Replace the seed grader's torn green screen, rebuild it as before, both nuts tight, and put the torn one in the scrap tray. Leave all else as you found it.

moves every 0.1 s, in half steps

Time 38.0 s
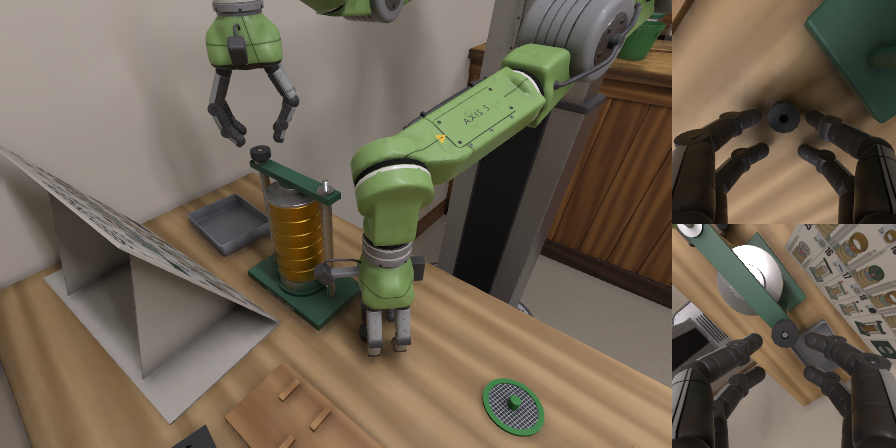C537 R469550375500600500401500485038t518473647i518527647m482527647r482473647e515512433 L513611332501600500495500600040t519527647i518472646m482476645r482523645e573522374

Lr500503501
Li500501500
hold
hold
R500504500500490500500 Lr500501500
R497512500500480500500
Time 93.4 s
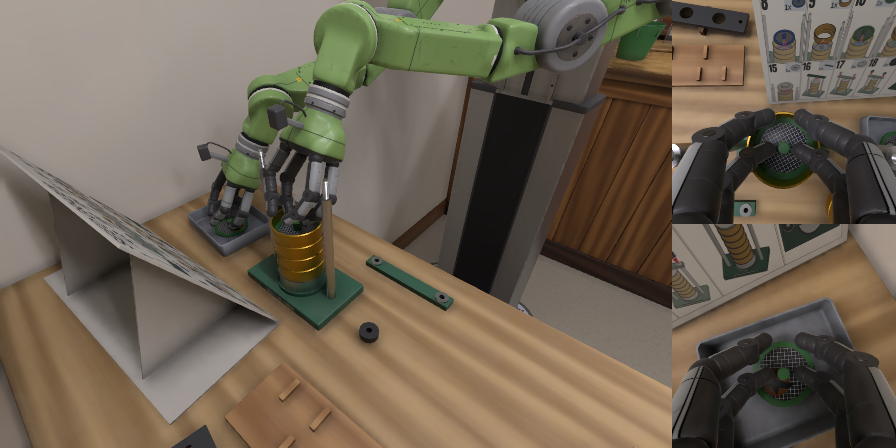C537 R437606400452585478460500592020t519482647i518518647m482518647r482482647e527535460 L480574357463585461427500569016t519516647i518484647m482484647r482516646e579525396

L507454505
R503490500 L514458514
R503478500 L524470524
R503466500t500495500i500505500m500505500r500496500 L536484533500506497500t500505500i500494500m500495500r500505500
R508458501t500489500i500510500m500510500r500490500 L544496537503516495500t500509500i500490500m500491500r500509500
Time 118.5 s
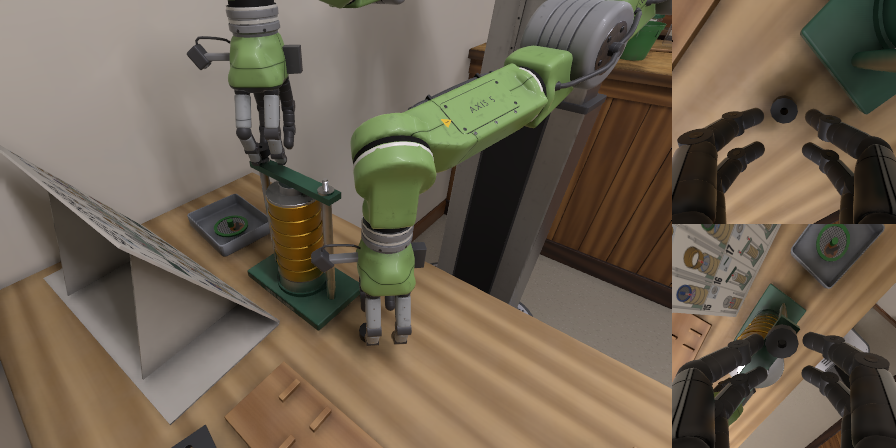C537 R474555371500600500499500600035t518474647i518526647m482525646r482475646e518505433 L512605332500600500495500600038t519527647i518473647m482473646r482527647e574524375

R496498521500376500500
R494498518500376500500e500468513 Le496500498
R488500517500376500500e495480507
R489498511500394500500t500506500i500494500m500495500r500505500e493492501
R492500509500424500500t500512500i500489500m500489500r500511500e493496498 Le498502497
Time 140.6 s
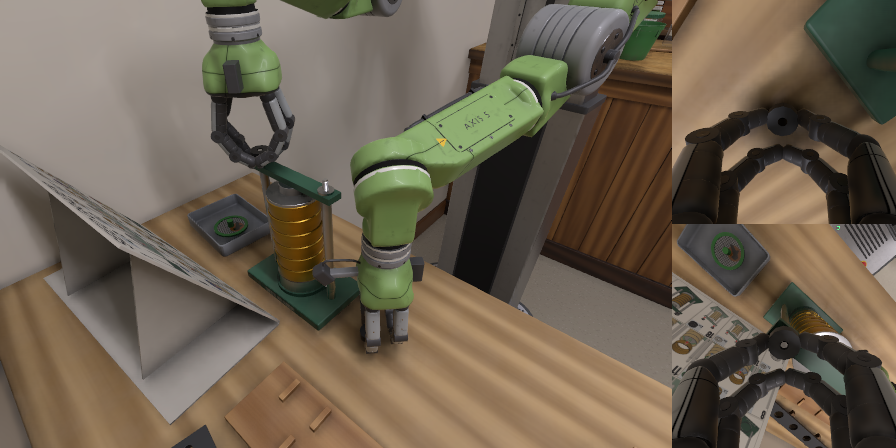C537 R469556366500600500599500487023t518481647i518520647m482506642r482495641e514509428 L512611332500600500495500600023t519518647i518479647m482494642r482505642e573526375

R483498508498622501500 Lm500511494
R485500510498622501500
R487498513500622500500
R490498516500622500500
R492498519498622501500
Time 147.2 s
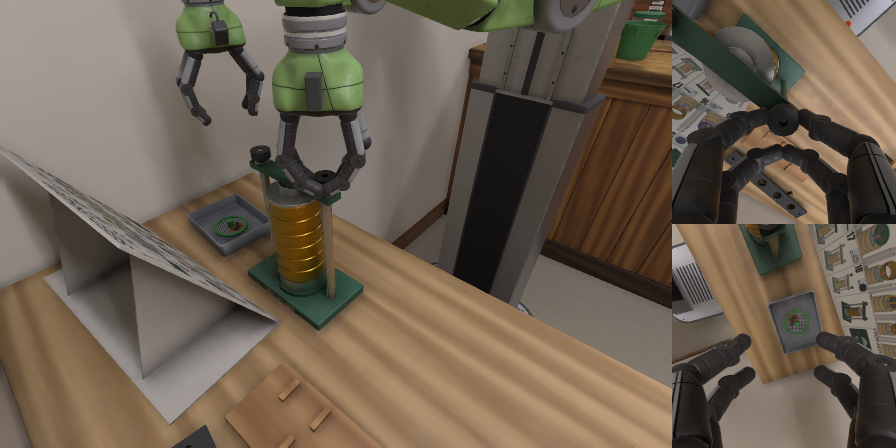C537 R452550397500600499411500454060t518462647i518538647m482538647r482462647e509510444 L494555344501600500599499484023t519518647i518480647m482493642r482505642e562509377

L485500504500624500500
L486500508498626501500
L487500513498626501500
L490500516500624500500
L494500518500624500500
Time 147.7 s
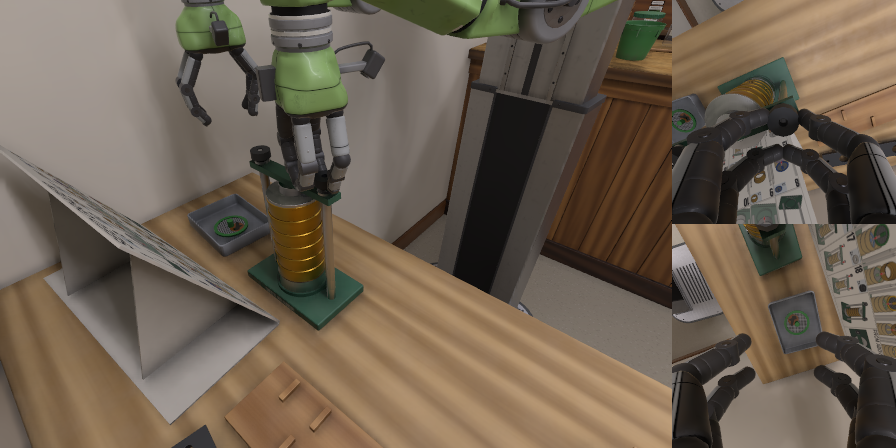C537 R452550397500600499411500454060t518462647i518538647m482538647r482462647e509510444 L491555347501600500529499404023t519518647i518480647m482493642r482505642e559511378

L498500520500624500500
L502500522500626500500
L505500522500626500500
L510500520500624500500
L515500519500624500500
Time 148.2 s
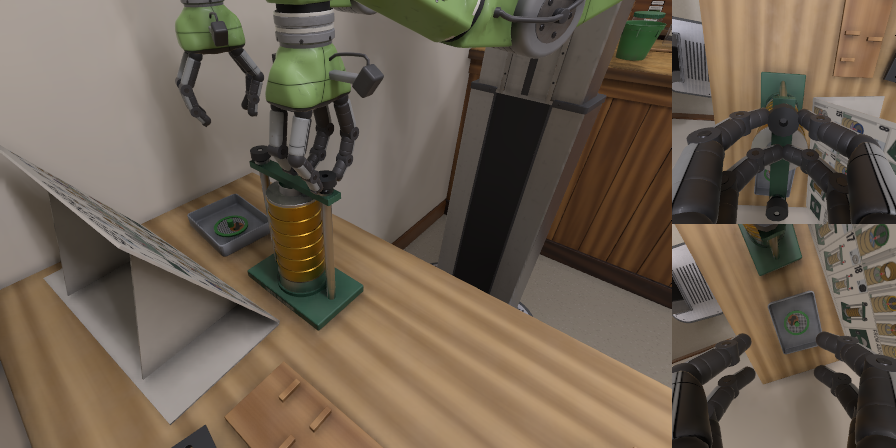C537 R452550397500600500411500454060t518462647i518538647m482538647r482462647e509510444 L491555351500600499427499432023t518518647i518480647m482493642r482505642e559515380

L518500516502624499500
L518500514502620499500t500487495i500518494m500506498r500494498
L517500509502592499500t500495498i500506498m500502499r500498499
L513500507502560499500t499500500i500499500m500499500r500501500
L509500505502530499500t500501500i500498500m500499500r500501500
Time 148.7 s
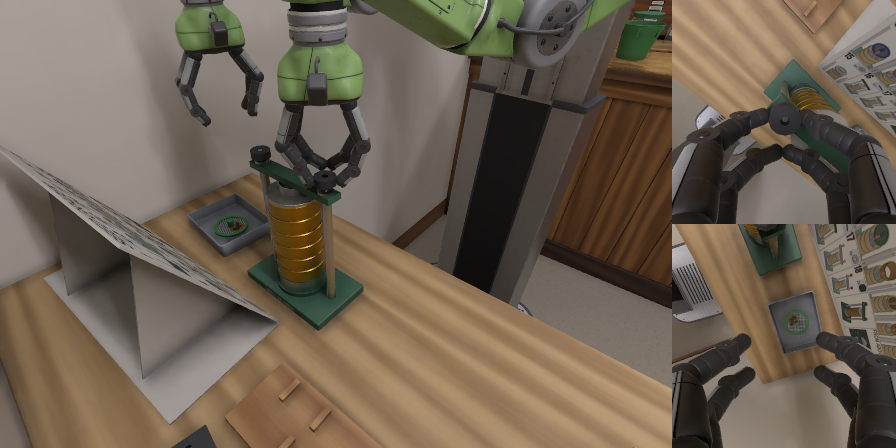C537 R452550397500600499411500454060t518462647i518538647m482538647r482462647e510510445 L494555352500600499400500505026t519521648i518479647m482492643r482506643e561519381

Li500498500m500498500r500502500e510476503
Lt500501500i500498500m500498500r500502500e510474503
Lt500504499i500495500m500493501r500508501
Lt499505499i500495500m500488503r500514503
L503498500i500497500m500488503r500514503
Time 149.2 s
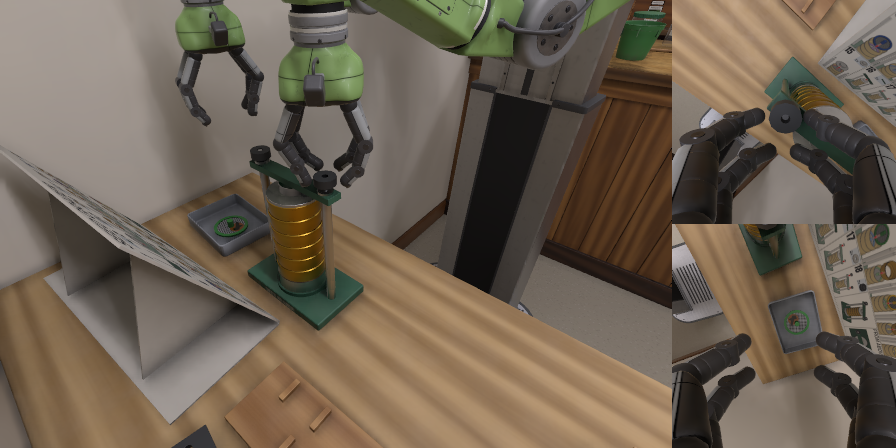C537 R452550397500600499411500454060t518462647i518538647m482538647r482462647e509510445 L495555353501600500400501507037t518526647i518474647m482483645r482517645e561519381

Lt500500499i500500499m500490502r500510502
L498498501500474500500m500494501r500506501
L492498499500426500500t500499500
L488498497500390503500
L487498493500378503500
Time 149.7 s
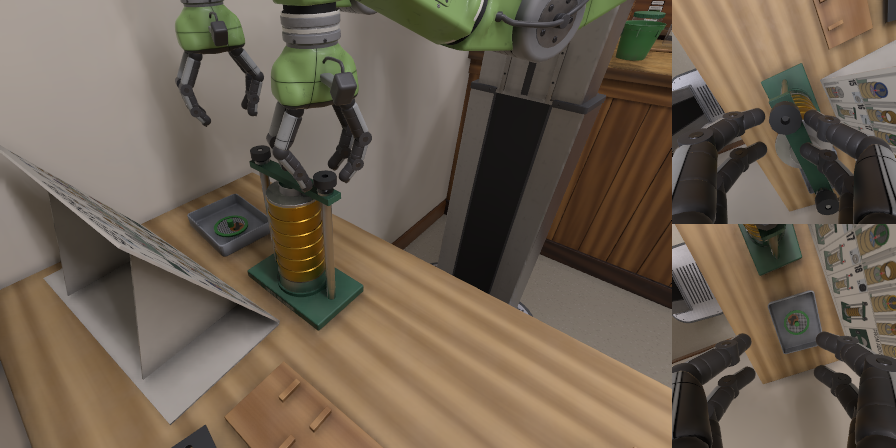C537 R452550397500600499411500454060t518462647i518538647m482538647r482462647e509510444 L492555352500600500412500453036t518526647i518474646m482475646r482525646e560517381

L489498489498376501500
L490496487500376500500
L496498485500376500500
L499498483498376501500
L504498482498378501500
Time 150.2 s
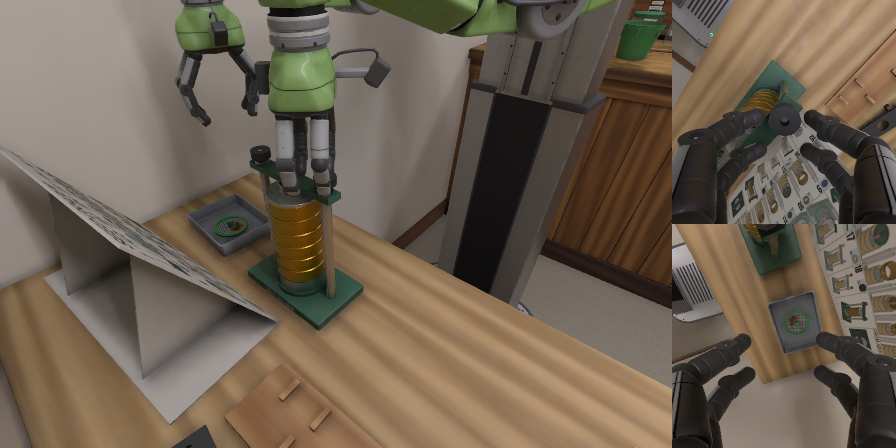C537 R452550397500600499411500454060t518462647i518538647m482538647r482462647e509510444 L490555348500600500503499400036t518526647i518474646m482475646r482525646e559511379

L506498482498378501500
L510498484501376502500
L514498486500376503500
L517498489498376501500
L519498492500376500500
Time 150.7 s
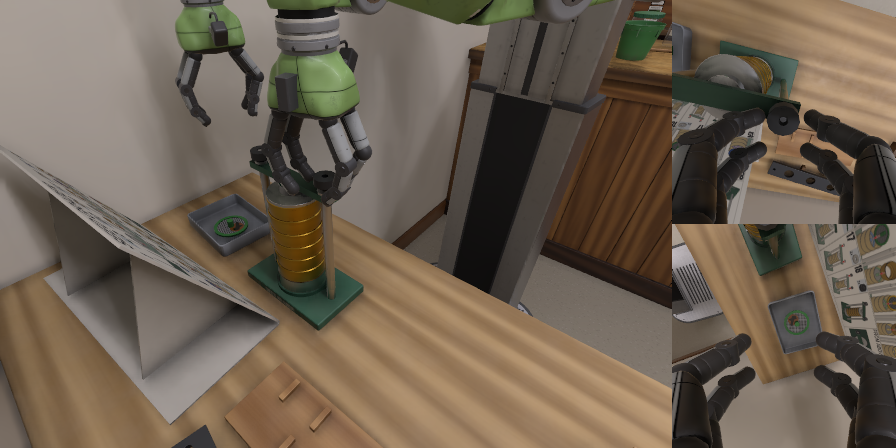C537 R452550397500600499411500454060t518462647i518538647m482538647r482462647e509510444 L493555344500600499591500459036t518526647i518474646m482475646r482525646e561506378

L520498497500376500500
L521498501500376500500
L522500505500376500500
L519498508501376502500
L519498511500376500500
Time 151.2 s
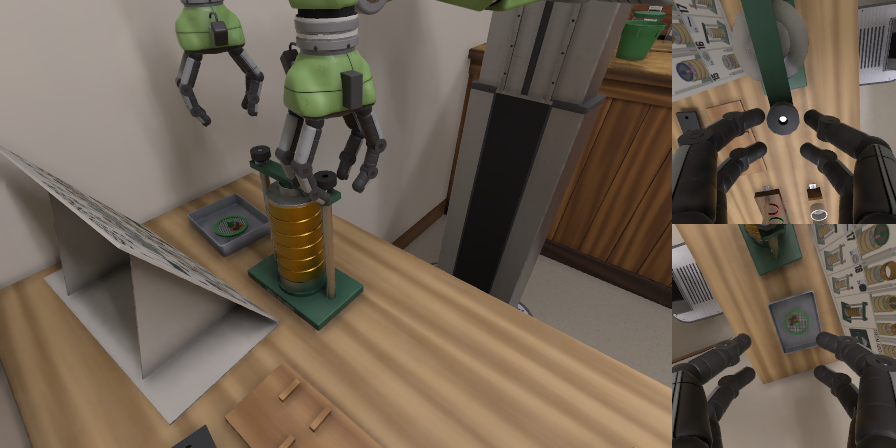C537 R452550397500600499411500454060t518462647i518538647m482538647r482462647e509510444 L497555345500600500577500563036t518526647i518474646m482475646r482525646e566501379

L516498513500378500500
L512500519500378500500e509492508
L506498521498376501500e505502509
L503498520498376501500e502504509
L500500520500376500500e498500507
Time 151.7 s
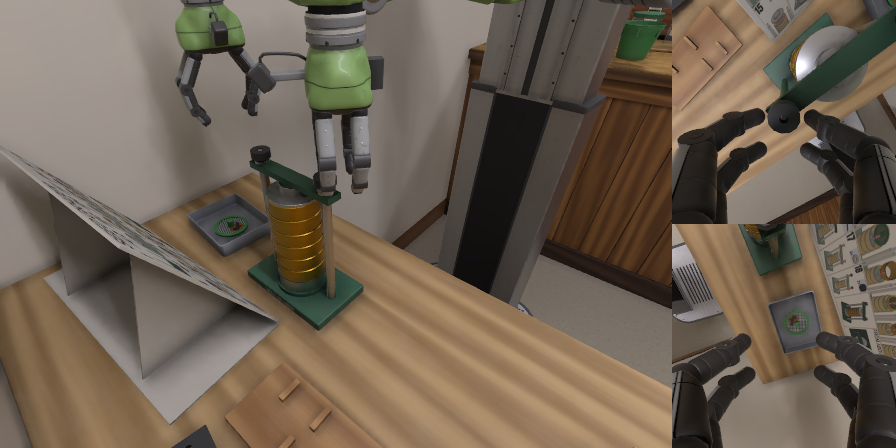C537 R452550397500600499411500454060t518462647i518538647m482538647r482462647e509510444 L499555349500600499478501598036t518526647i518474646m482475646r482525646e569499382

L497498515501394502500t500494500i500505501m500505501r500496501e495496504
L496498511500424500500t500488500i500511501m500510501r500490501e493498501
L499498506500458500500t500497500i500503500m500502500r500498500e494502499
L502500503500482500500t500496498i500506497m500505497r500494497
Lt500491496i500513494m500511495r500489495
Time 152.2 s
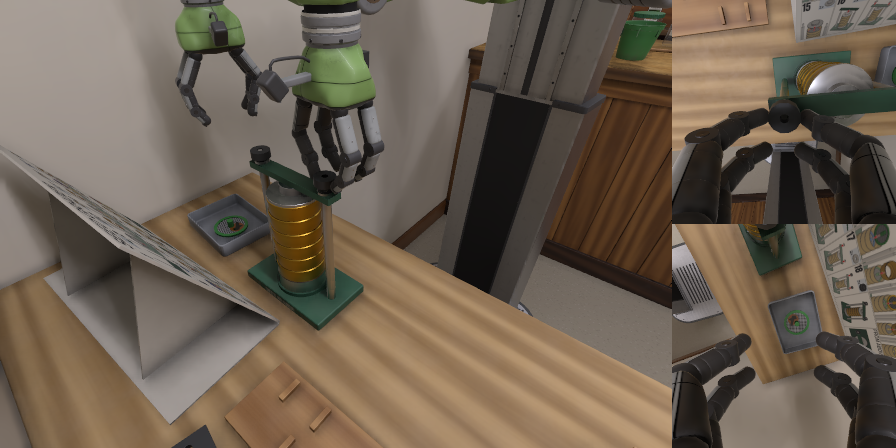C537 R452550397500600499411500454060t518462647i518538647m482538647r482462647e509510444 L498555351500600500435500576026t518521647i518479646m482483645r482517645e568499383

L503498500t500486494i500519492m500517493r500483493
Lm500513495r500487495
Lt500485495i500519493m500509497r500491497
L504498499500508500500r500495498
L507496492500550500500
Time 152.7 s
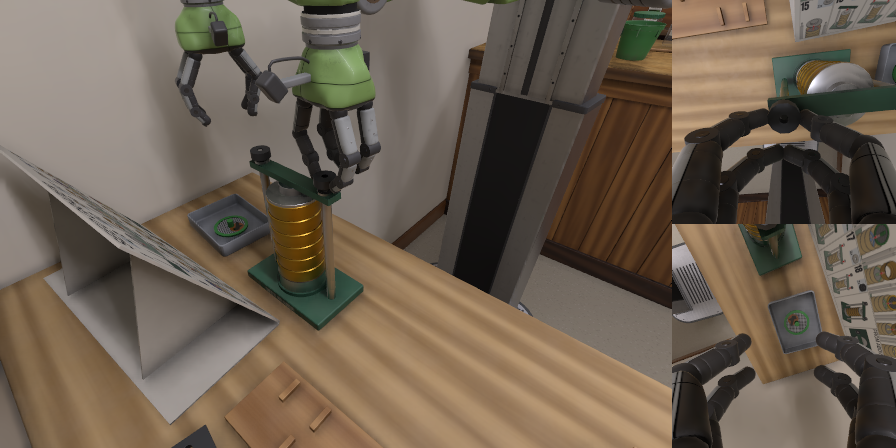C537 R452550397500600499411500454060t518462647i518538647m482538647r482462647e509510444 L498555351500600500439500579024t518519646i518480646m482494642r482506642e568499383

L509496485500594500500i500520493
L506496482500618500500
L502498480500624500500
L498498481500624500500
L495498484500624500500
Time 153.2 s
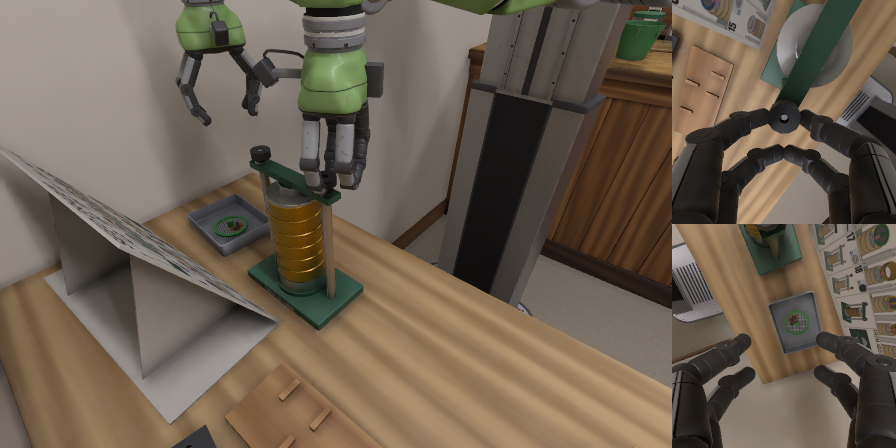C537 R452550397500600499411500454060t518462647i518538647m482538647r482462647e509510444 L499555346501600500539500592024t518520647i518480646m482494642r482506642e567503380

L492498486500624500500
L489498489501624502500
L487498493501624502500
L485498497500624500500
L483498501500626500500
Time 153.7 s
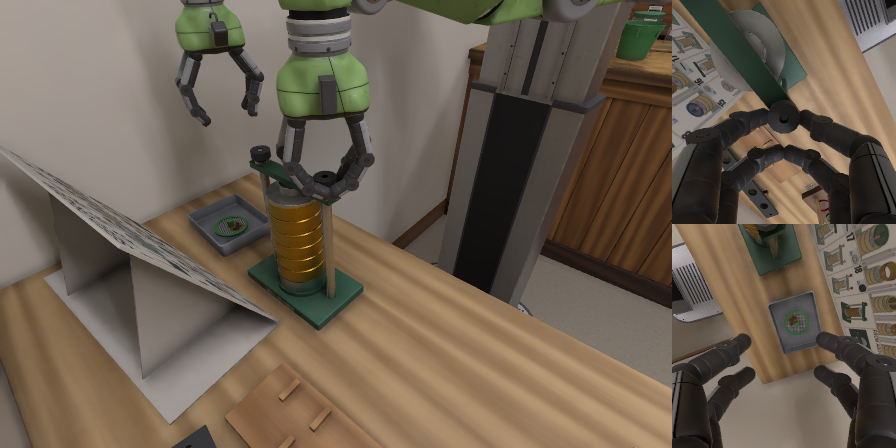C537 R452550397500600500411500454060t518462647i518538647m482538647r482462647e509510444 L495555343500600500600500505024t518519647i518480646m482494642r482506642e563506378

L484498505500624500500
L486498511500624500500
L488498514500624500500
L491498517500624500500
L495498519500624500500
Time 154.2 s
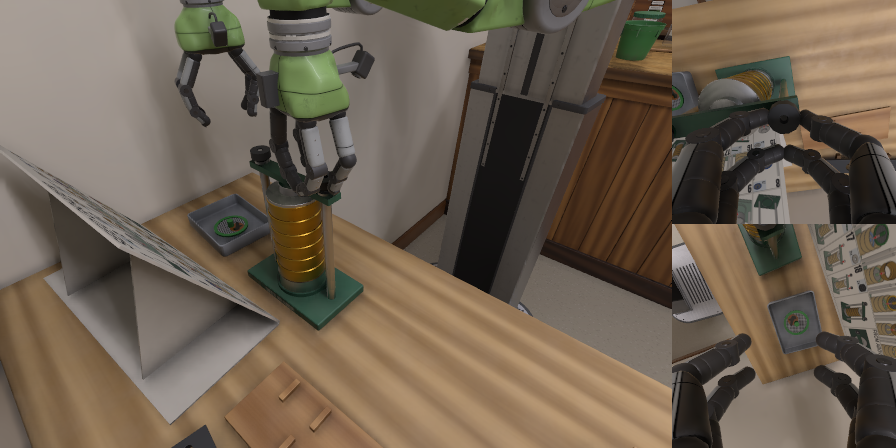C537 R452550397500600500411500454060t518462647i518538647m482538647r482462647e510510445 L490555346500600500549500413024t518519647i518480646m482494642r482506642e559508378

L499498521500624500500
L503498523500624500500
L507498522500626500500
L512498521500626500500
L516498518500624500500
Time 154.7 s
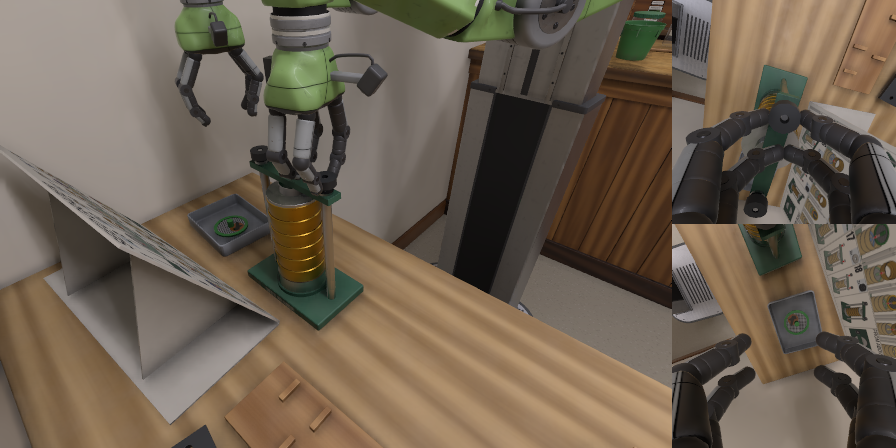C537 R452550397500600499411500454060t518462647i518538647m482538647r482462647e510510445 L490555351499600500443499418024t518520647i518480646m482494642r482506642e559513380

L518498514499624498500
L520498510499624498500
L522498505500618497500t500489496i500515495m500504499r500496499
L520498502502590499500t500496499i500505499m500501500r500499500
L513498500500558500500t500501500i500499500m500499500r500501500
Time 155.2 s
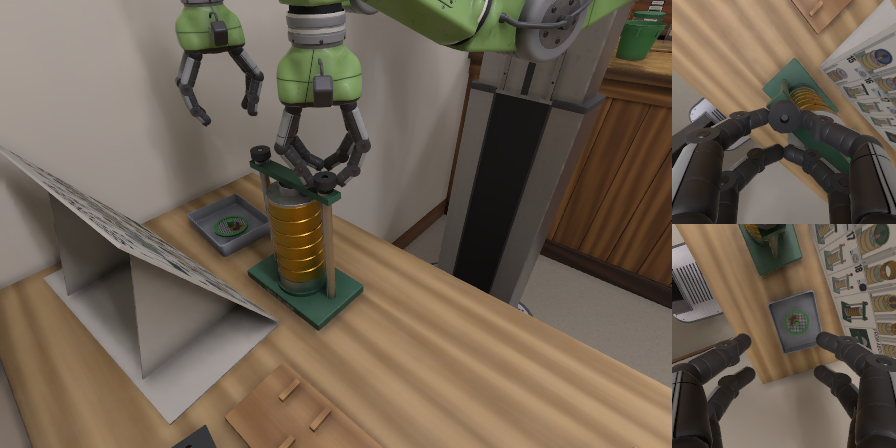C537 R452550397500600499411500454060t518462647i518538647m482538647r482462647e509510445 L494555353500600500400500499025t518521647i518480647m482494642r482507642e562517381

L507498499500528500500t500501500i500499500
Lt500501500i500498500m500498500r500502500
Lt500502500i500498500m500498500r500502500
L504498502500500500500t500505499i500495499m500491501r500508501
Li500496500m500487503r500512503
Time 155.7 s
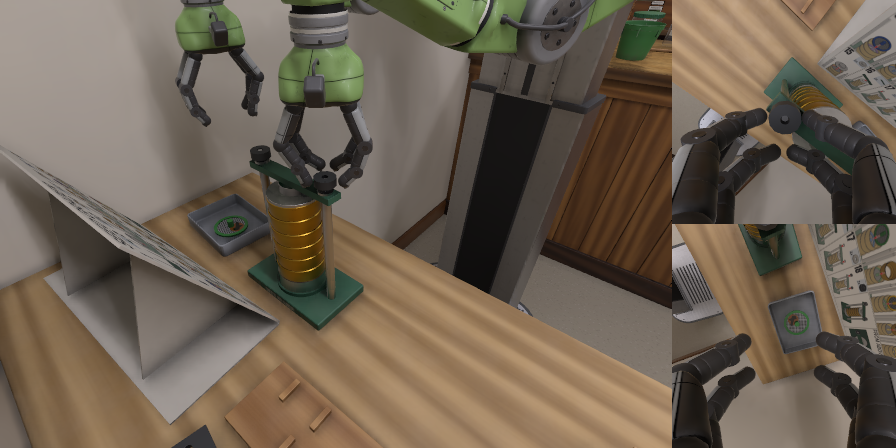C537 R452550397500600499411500454060t518462647i518538647m482538647r482462647e509510444 L495555352500600500400500507034t518525647i518475646m482488643r482513643e562518381

Lt500502500i500498500m500487503r500512503
Lm500491503r500509503
Lt500499500m500494502r500506502
hold
hold
Lr500501500
Lr500501500
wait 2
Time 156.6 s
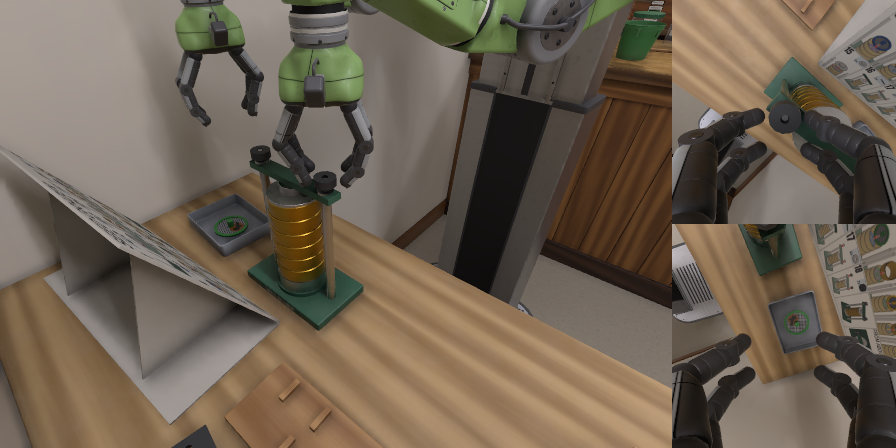C537 R452550397500600499411500454060t518462647i518538647m482538647r482462647e509510444 L495555353500600500400500507036t518526646i518474647m482475647r482525647e562518381

L497496500500450500500
L489496499500402500500
L485498494498378501500
L485498491498376501500
L489498489500376500500
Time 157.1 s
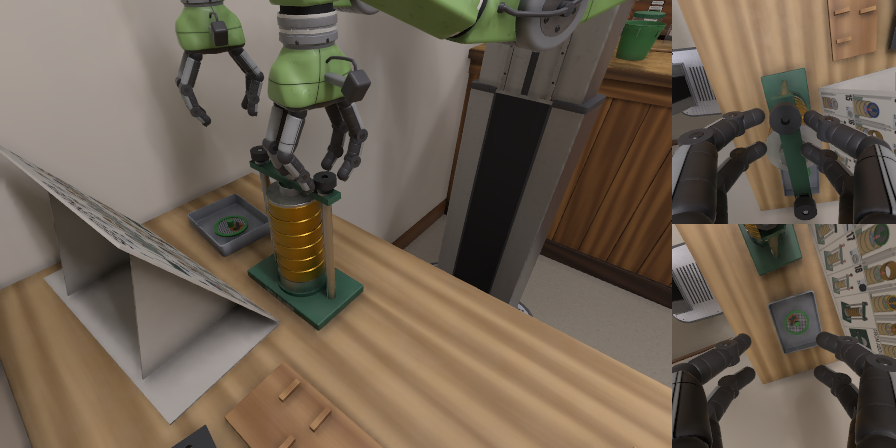C537 R452550397500600499411500454060t518462647i518538647m482538647r482462647e509510444 L491555351500600500424500435036t518526646i518474647m482475647r482525647e560513381

L493498485500376500500
L499498483498376501500
L501498482498376501500
L505498483500376503500
L508498484500378503500
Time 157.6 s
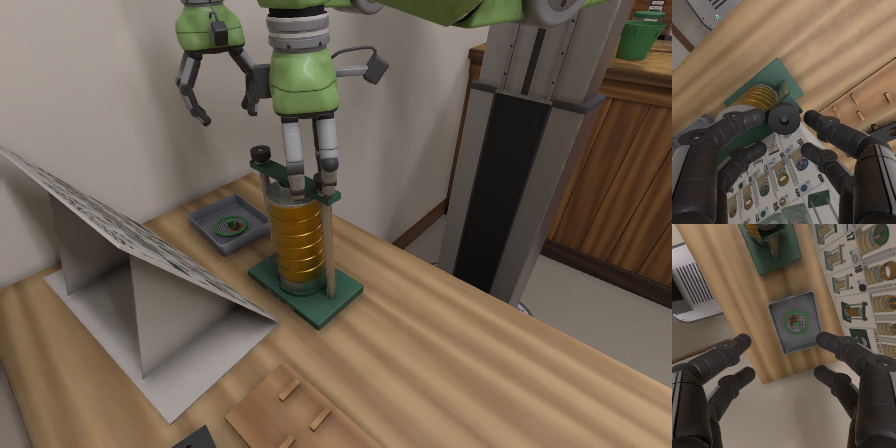C537 R452550397500600499411500454060t518462647i518538647m482538647r482462647e509510444 L490555347500600500525500403036t518526646i518474647m482475647r482525647e560507379

L513498484500376500500
L516498488500376500500
L518498491500376500500
L521498494498376501500
L522498498498376501500
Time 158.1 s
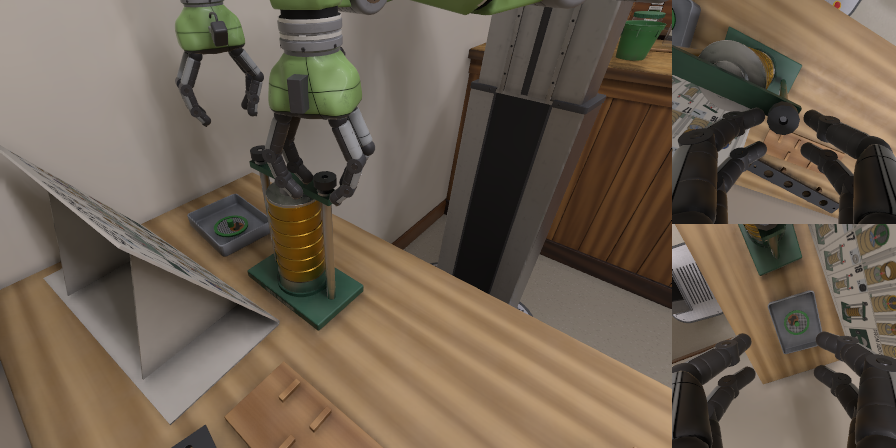C537 R452550397500600499411500454060t518462647i518538647m482538647r482462647e509510444 L493555344500600499598500480036t518526646i518474647m482475647r482525647e563502378

L522498503500376500500
L521498507501376502500
L519498511501376502500e514492504
L517500515500376500500e511502507
L512498516500378500500e508504507
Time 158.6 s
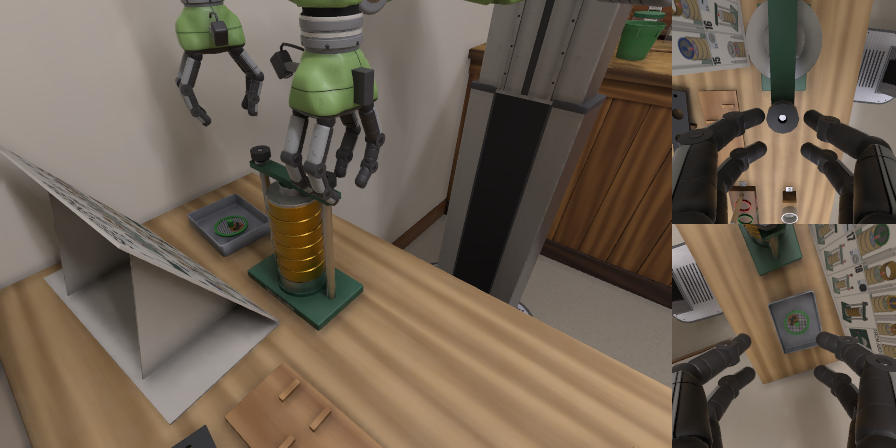C537 R452550397500600499411500454060t518462647i518538647m482538647r482462647e509510444 L498555345500600500561500579036t518526646i518474647m482475647r482525647e567499380

L509498518500376500500e506500508
L505500519500376500500e503502508
L502500522500376500500e501498507
L498498520500382500500t500498500i500503500m500503500r500497500e497502505
L497498512500408500500t500492500i500508500m500509500r500492500
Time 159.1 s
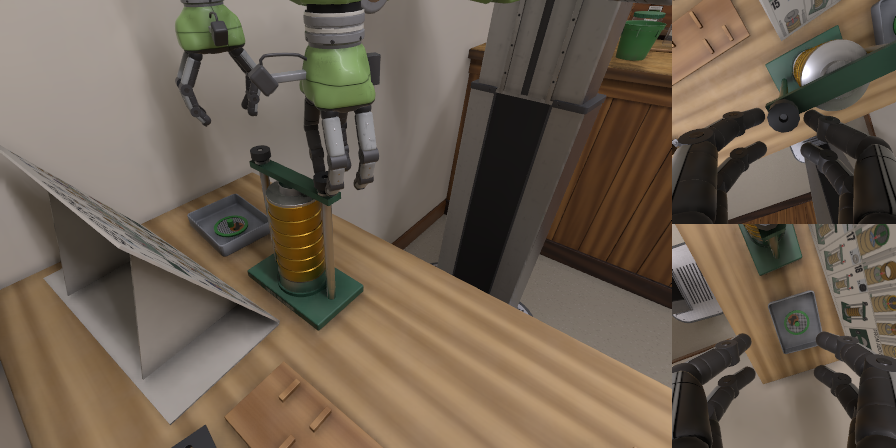C537 R452550397500600499411500454060t518462647i518538647m482538647r482462647e509510444 L498555350500600500458500591035t518525646i518475647m482476647r482525647e569499382

L499500508500440500500t500494500i500506500m500505500r500495500
L500496503498472501500t500496499i500507498m500507498r500493498
L501498502t501491496i500513495m500512495r500488495
Lt501486495i500520492m500518493r500482493
Lm500514494
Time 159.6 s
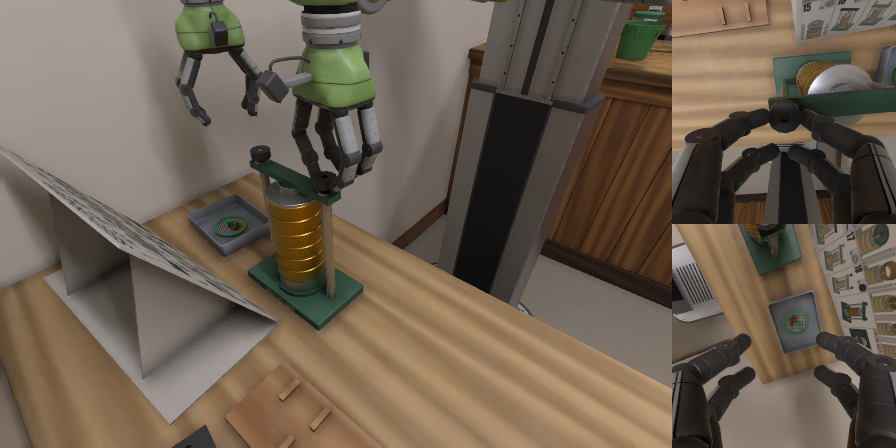C537 R452550397500600499411500454060t518462647i518538647m482538647r482462647e509510444 L498555351500600499435501576024t518520646i518480646m482492642r482509642e568499383

L503496500500508500500t500486495i500520493m500509497r500491497
L505498493500548500500t500486495
L507498487500594500500
L506498482501620502500
Re498498497 L504498482500624500500e492524486
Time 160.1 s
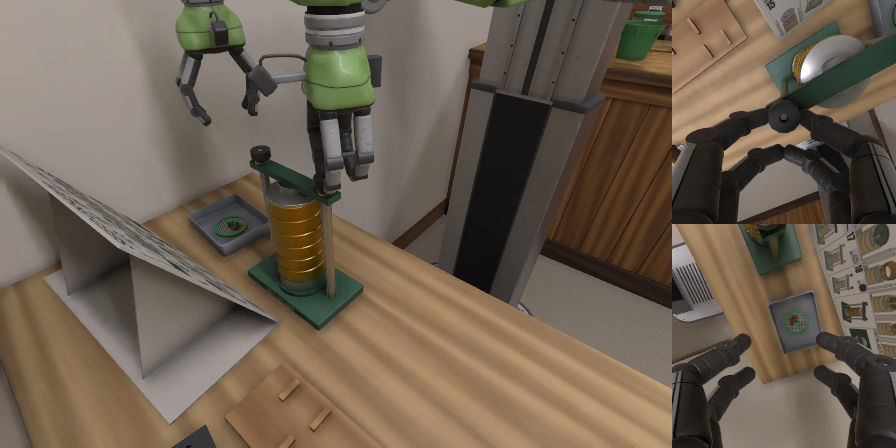C537 R452550397500600499411500454060t518462647i518538647m482538647r482462647e509510444 L499555349500600500484500599024t519519646i518480646m482494642r482506642e568501382

L498498481500624500500
L495498484500624500500
L492498486500626500500
L489498489500626500500
L485498494500624500500
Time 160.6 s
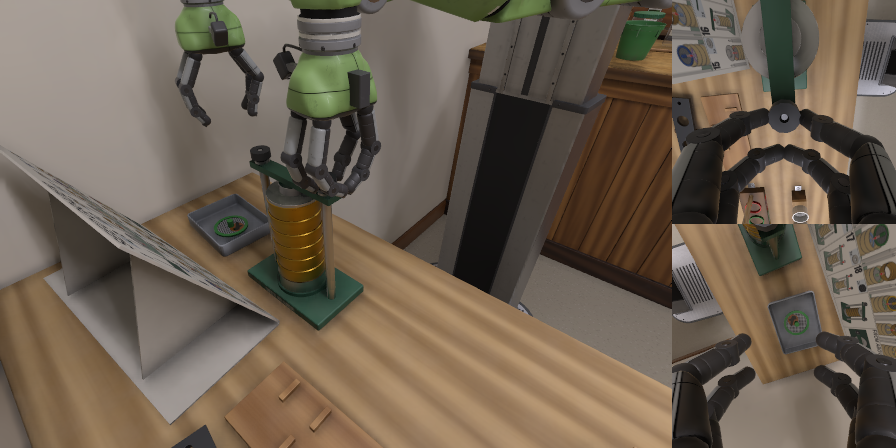C537 R452550397500600500411500454060t518462647i518538647m482538647r482462647e510510444 L497555344500600500582500557024t519520646i518480646m482494642r482506642e565505379

L483498498500624500500
L484498502500624500500
L485498507500624500500
L486498511500624500500i501521492
L488498514500624500500
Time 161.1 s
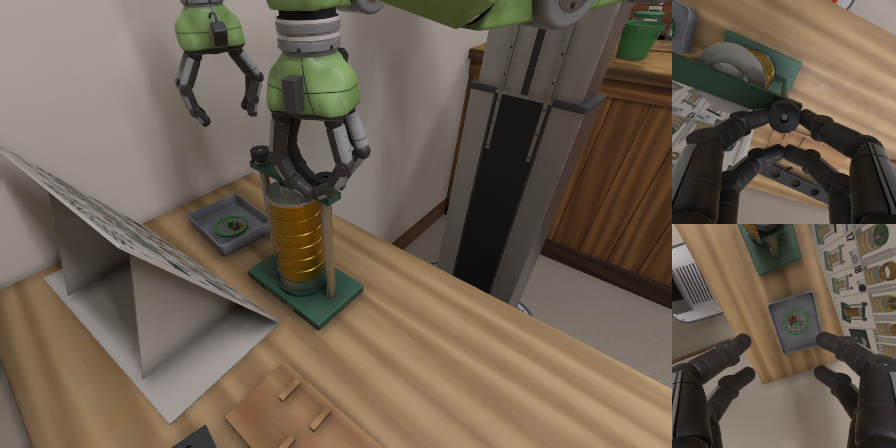C537 R452550397500600500411500454060t518462647i518538647m482538647r482462647e510510445 L492555344500600500588500452024t519520646i518480646m482494642r482506642e561508377

L491498517500626500500
L495498519500626500500
L499498521500624500500
L505498522500624500500i501520492
L509498521500624500500
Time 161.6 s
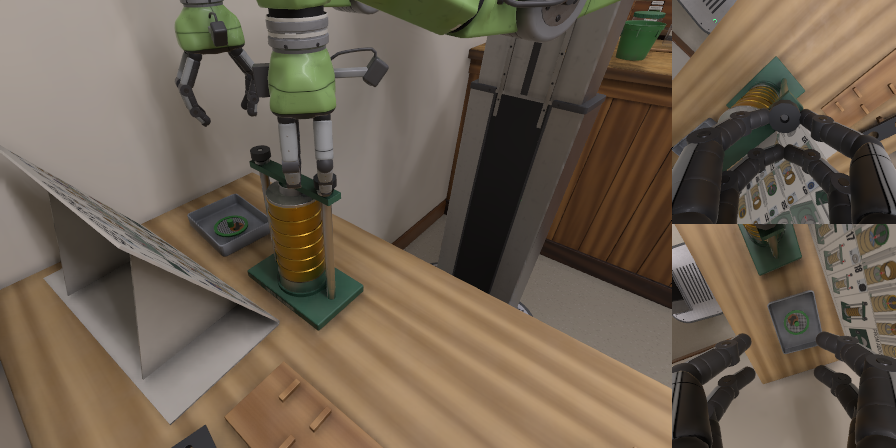C537 R452550397500600499411500454060t518462647i518538647m482538647r482462647e510510445 L489555348500600500496500400024t519520646i518480646m482494642r482506642e559511379

L512500519499624498500i501520492
L516498518499624498500i501520492
L518498514499624498500i501520492
L520498510500624500500i502520492e509510505
L522498505500618500500t500489496i501515495m500505498r500495498e511506501
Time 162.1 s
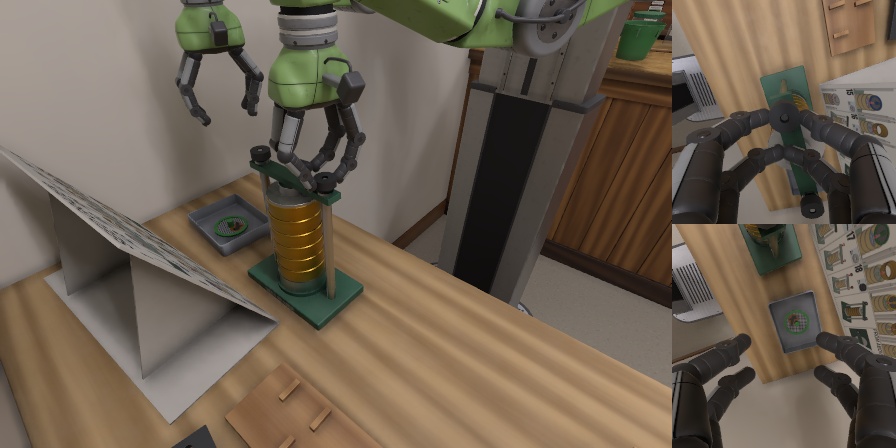C537 R452550397500600499411500454060t518462647i518538647m482538647r482462647e510510445 L492555352500600500408500460024t519520646i518480646m482494642r482506642e561516381

L520498502500592500500t500496499i500505498m500502499r500498499e508506501
L513498500499560498500t500501500i500499500m500499500r500501500
L507498499500528500500t500501500m500499500r500501500
Lt500502500i500498500m500498500r500502500
Lt500502500i500498500m500498500r500502500
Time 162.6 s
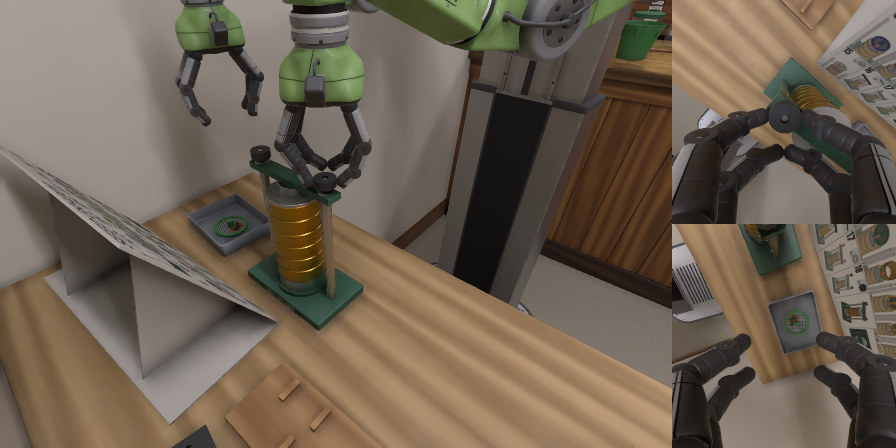C537 R452550397500600499411500454060t518462647i518538647m482538647r482462647e510510445 L495555352499600500400499507028t519522647i518478647m482493643r482508642e563517381

Lt500505500i500495500m500492501r500508501
Lt500503500i500496500m500487503r500512503
Lt500501500i500498500m500487503r500513503
Lm500490503r500509503
L500498500500478500500r500506502
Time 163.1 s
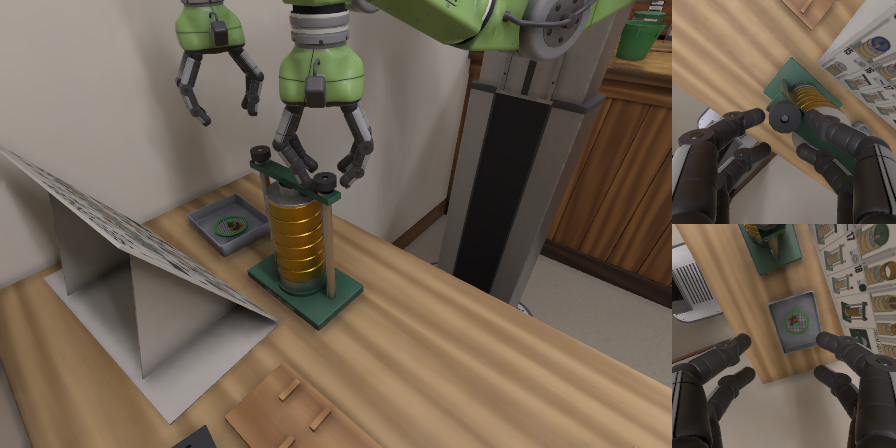C537 R452550397500600499411500454060t518462647i518538647m482538647r482462647e510510445 L495555352500600500400500507036t519526647i518474647m482478646r482522646e563517381

L492498499500432500500m500496501
L488498497500394500500m500498500
L485498494500378500500r500501500
L488498491500376500500
L492498486500376500500
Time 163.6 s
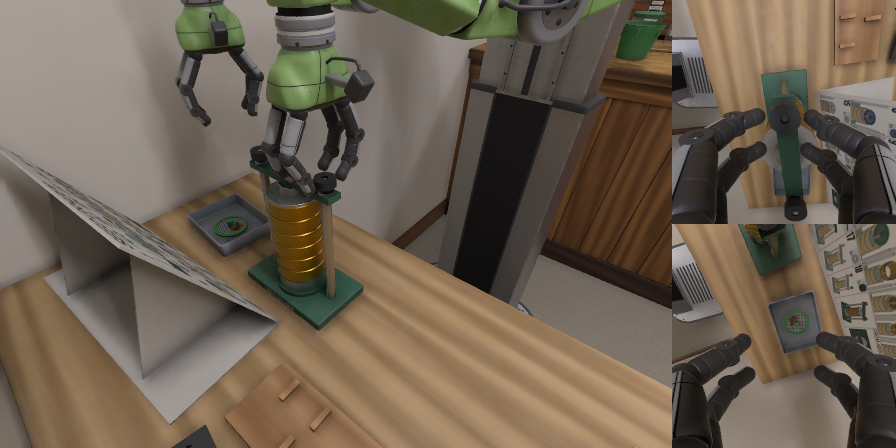C537 R452550397500600499411500454060t518462647i518538647m482538647r482462647e510510445 L491555351500600500430500428036t519526647i518474647m482475646r482525647e560511380

L495498484498376501500
L499498483498376501500
L502498483500376503500
L506498482501378502500e500486490
L510498484500378500500
